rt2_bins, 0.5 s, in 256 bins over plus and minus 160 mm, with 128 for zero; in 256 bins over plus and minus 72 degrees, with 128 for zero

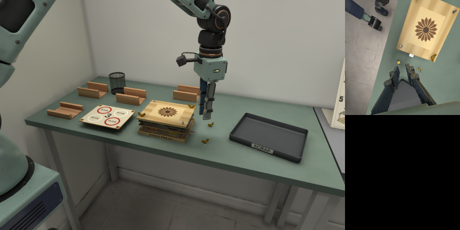R 518 -274 115, 0 0 -100, 76 65 0, 23. Base. Camera -114 -443 478, 79 35 -51, 41 -91 1

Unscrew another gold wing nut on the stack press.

0 174 170 131 128 128 95 213 128 128 128
